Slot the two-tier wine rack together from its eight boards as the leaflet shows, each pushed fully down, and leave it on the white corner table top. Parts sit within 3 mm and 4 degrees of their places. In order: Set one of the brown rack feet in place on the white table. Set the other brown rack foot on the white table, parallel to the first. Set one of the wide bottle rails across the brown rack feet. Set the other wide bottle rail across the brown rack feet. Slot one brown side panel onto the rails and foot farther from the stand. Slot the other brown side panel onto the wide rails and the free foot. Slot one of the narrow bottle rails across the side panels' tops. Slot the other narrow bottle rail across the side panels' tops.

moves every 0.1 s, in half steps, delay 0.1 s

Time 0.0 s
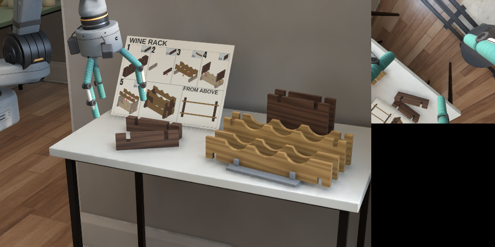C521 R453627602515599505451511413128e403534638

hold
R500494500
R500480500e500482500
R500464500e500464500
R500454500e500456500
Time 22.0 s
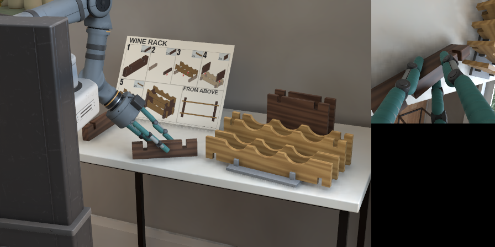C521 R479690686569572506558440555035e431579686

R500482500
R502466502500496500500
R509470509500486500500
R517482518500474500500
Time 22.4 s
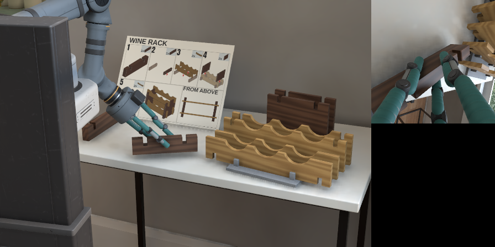C521 R479686687569572508556440557035e431575685

R520494523500468500500
R520500525500466500500
R520502525500466500500
R522502523502466500500
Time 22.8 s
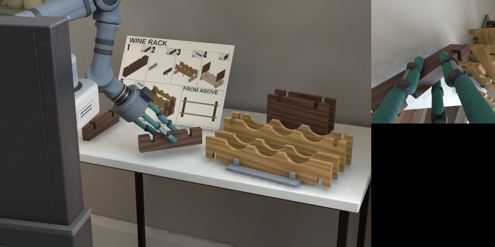C521 R483685692565572524541440569035e439573679

R522502523502466500500
R520502523500466500500
R520502523500466500500
R520500523502464500500
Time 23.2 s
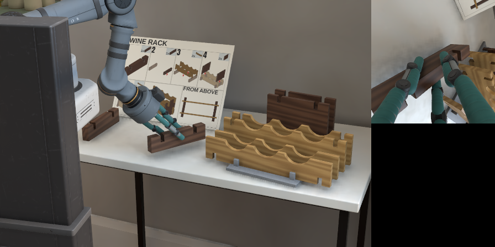C521 R488685697557572539522440577035e450574672

R520500523502464500500
R520502523500466502500
R520502523500466502500
R520502523500464500500
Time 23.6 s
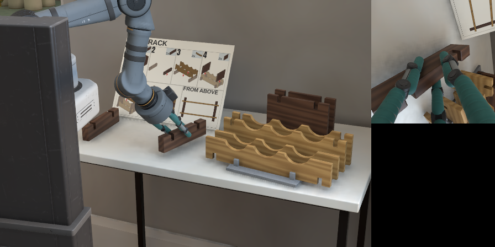C521 R492686702545572553502440580035e461574665

R517502522500466500500
R517502518500470500500
R512510512502480500500
R507516507502488500500
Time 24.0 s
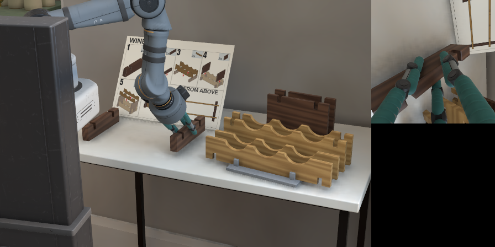C521 R496686707531572562483440578035e471574661

R502512502
hold
hold
R500498500
hold
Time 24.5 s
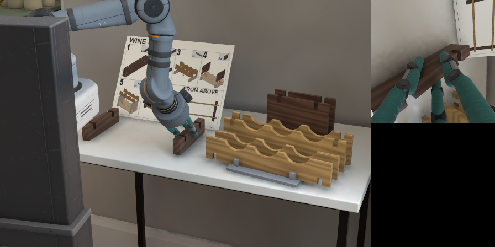C521 R496689707529571564480439577035e474577660

hold
R498504502
R498508502
R500508502
R500506500
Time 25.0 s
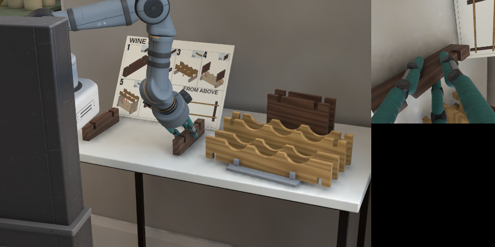C521 R496690708529571564480439577035e474578660

hold
R500502500500500500513
hold
hold
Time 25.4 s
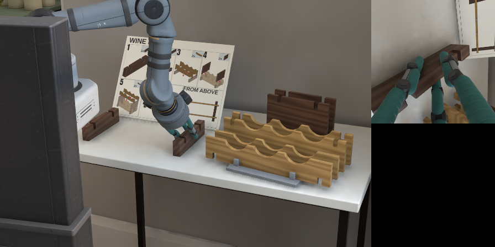C521 R496690708528572563480440577036e474578660

hold
hold
hold
R500480500
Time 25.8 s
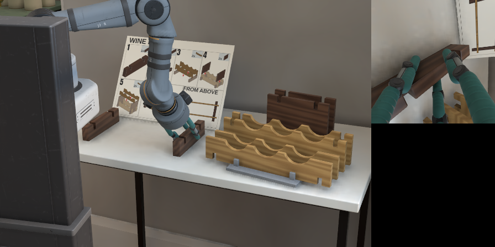C521 R496691708529572564480439577048e474579660

R500456500e479458497
R500430500
R498414500
R502406500
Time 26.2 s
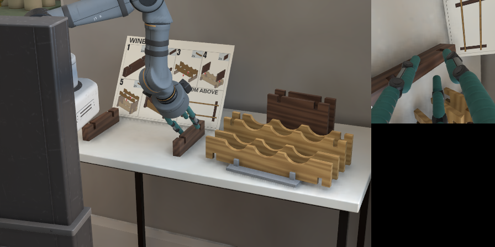C521 R496679708529572564480439577048e471570660

R508408499500504500492
R527422490502514500500
R547444479502526500500
R561472473502534500500
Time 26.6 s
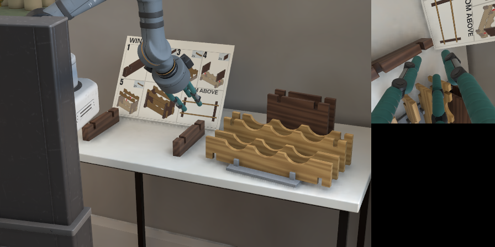C521 R500661706534571561486439578040e464552658

R565494472502536500500
R565502472502536498500
R564502470502536498500
R562502471502538498500
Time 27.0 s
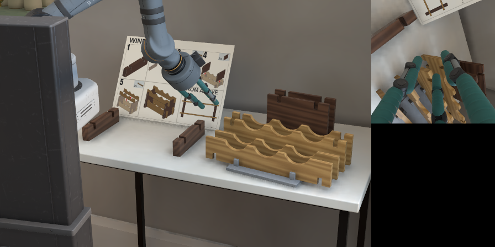C521 R514659700549570551507438578040e462550658

R564504470500538498500
R562504471500538498500
R562502471499538496500
R562502471499538496500
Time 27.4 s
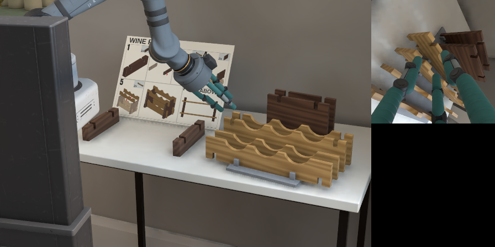C521 R528660693562570536529437572040e462552660

R562502471500538498500
R562502469500538498500
R562502469499538496500
R562504469499538496500
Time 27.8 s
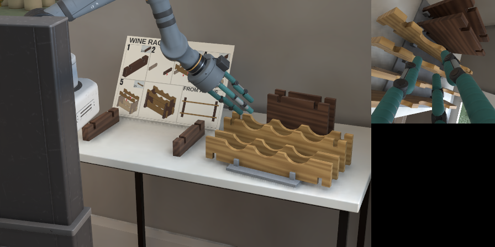C521 R542660686571568517547436561040e464556665

R560504471500536498500
R562502469500536498500
R562502469497538496500
R560504469497538496500
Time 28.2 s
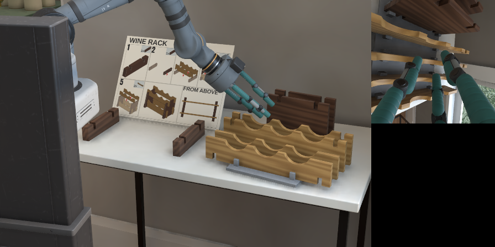C521 R556660679574567496561435546040e471560669

R560504471500536498500
R560502469500536498500
R560500467500536498500
R556502469500536498500
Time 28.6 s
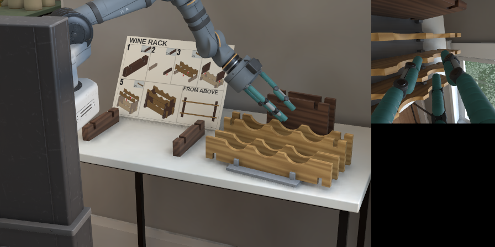C521 R569661672571566475571435528040e482565674

R551504474500532498500
R536514483500524498500
R521518489500514498500
R507512495
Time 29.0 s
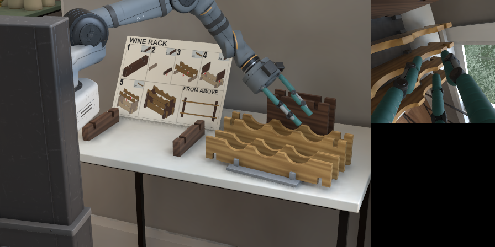C521 R579663667564565460575435513040e493574676

hold
hold
hold
R502512500
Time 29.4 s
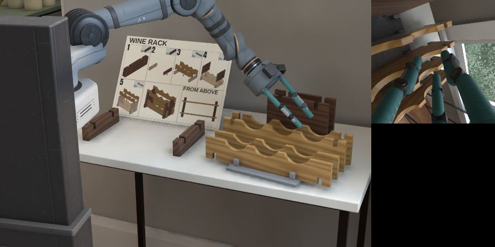C521 R579664667564565460574434512040e494576676

R502526502
R502536502
R500544500
R500546500
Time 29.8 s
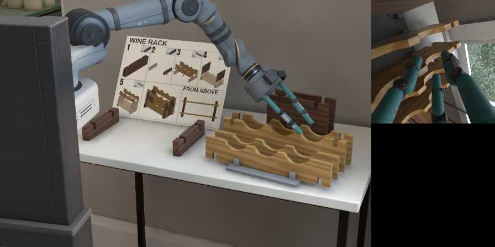C521 R580670667564565459574434512040e495580676

R500544500
R500538502
R500530500
R500516500
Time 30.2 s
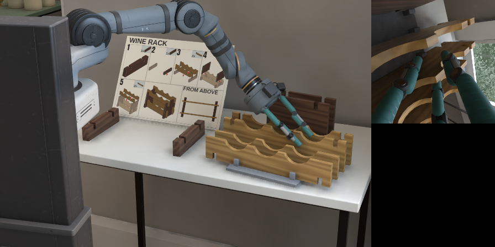C521 R579679667564565459574434512040e496589677

hold
hold
R500500500500500500460
R500500500
hold
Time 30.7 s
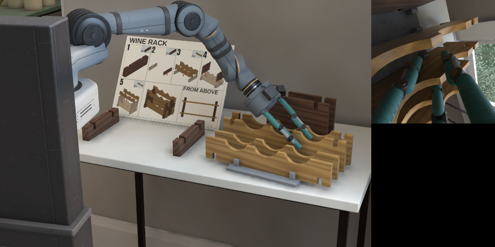C521 R580681667564565459574434512040e496590677

hold
hold
hold
hold
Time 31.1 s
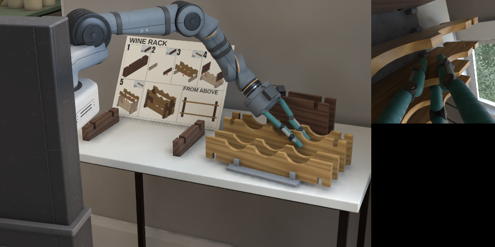C521 R580681667564565459574434512021e496590677

hold
R500496500
R500480500
R498460502
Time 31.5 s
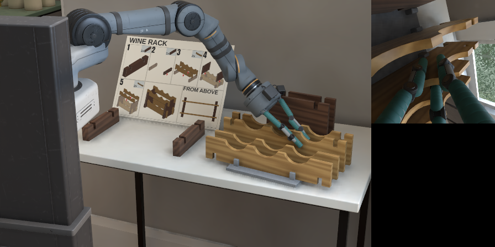C521 R580681667564565459574434512020e496590677

R485440510
R469434521
R441452537500500502500
R421480550500498502500
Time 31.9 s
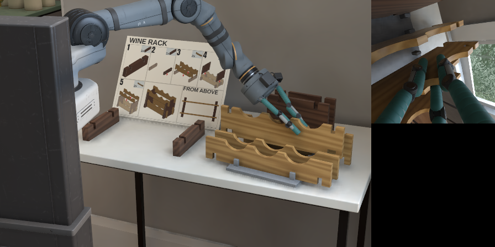C521 R576669669565565460574434512020e493579678

R413494557498498500500
R413500555498498500500
R413500555
R413500553500498502500
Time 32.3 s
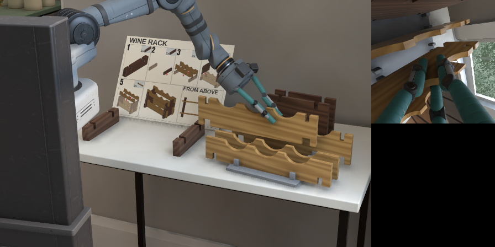C521 R559667681566565462574434514020e480573687

R413500555500496502500
R413500557
R411500558500498500500
R413500555498496500500
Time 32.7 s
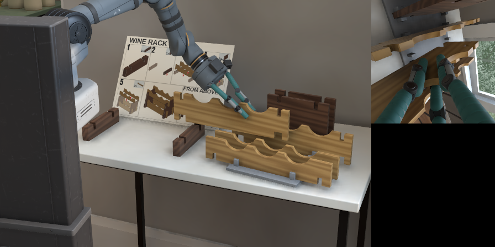C521 R540667694566565463573434516020e467571696

R413500555498496502500
R415500555500496502500
R415498557
R415498557500498500500
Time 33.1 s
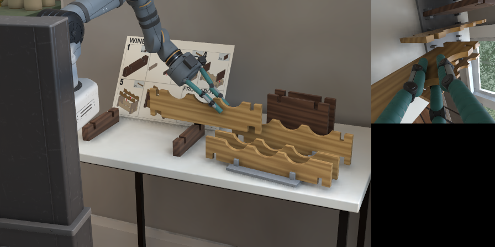C521 R520667706568565465573434518020e452570704

R413500557500496502500
R415500555500496502500
R415500555500496502500
R415500557500496500500
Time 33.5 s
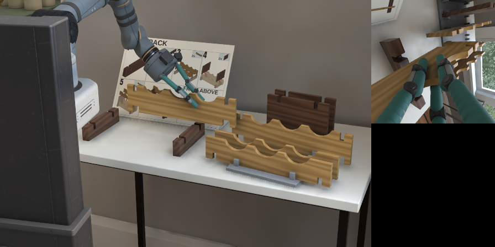C521 R502667719568565467573434520020e437572710

R419500554
R426502549500496500500
R448508534
R472516516
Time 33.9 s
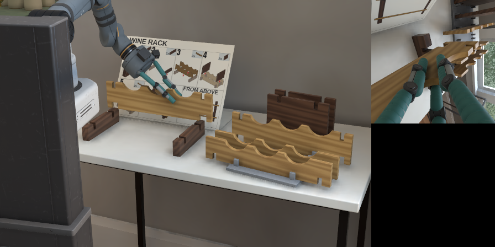C521 R484667731569565468572434522020e424576715

R491512507
hold
R500498500502500502500
hold
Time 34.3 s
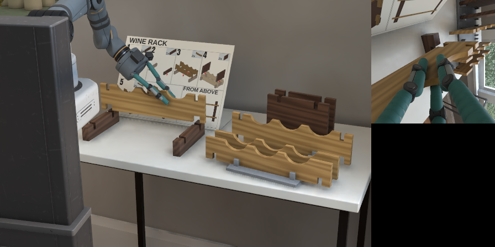C521 R480669733569565468572434523020e421579716

R500498500500500502500
R500500500
hold
hold
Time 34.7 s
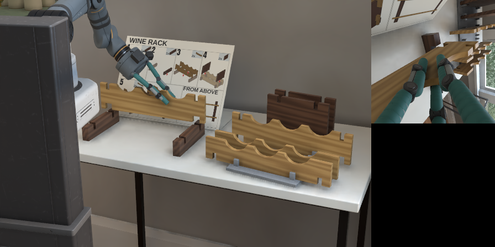C521 R480669733569565469572435522020e421579716

R500500498
R500502498
R500504498500500500500
hold
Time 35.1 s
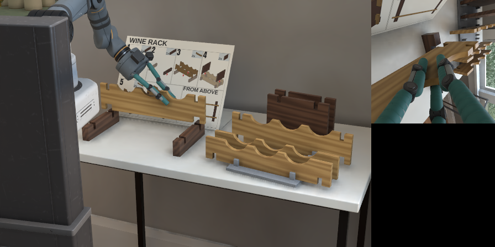C521 R480670733569565469572434522020e421579716

R498506500
R498510500
R500510500
R500510500
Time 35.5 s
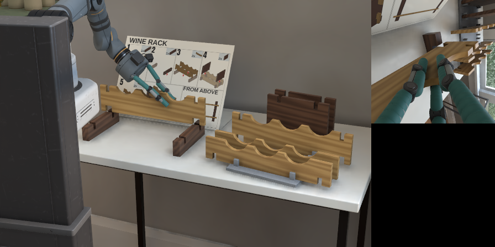C521 R480671732569565469572434522020e421580716

R500510500
R500510500
R500510500
R498510500
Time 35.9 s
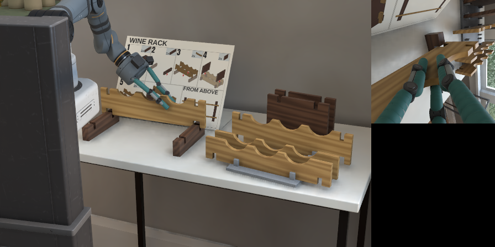C521 R480674733569565469572434522020e422583716

R498510500
R500510500
R500510500
R500510500
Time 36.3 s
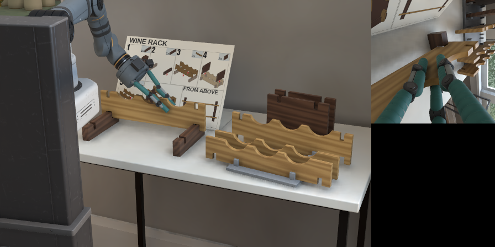C521 R480676733569565469572434522020e422585717

R500510500
R498510500
R498510500
R500510500
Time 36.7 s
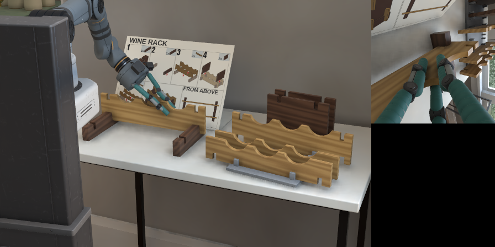C521 R480679733569565469572434522020e422587717

R500510500
R500510500
R500510500
R500508500
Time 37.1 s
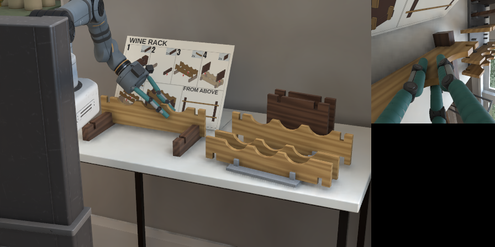C521 R480681733569565469572434522020e422589717

hold
R500504500
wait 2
R500500500
hold
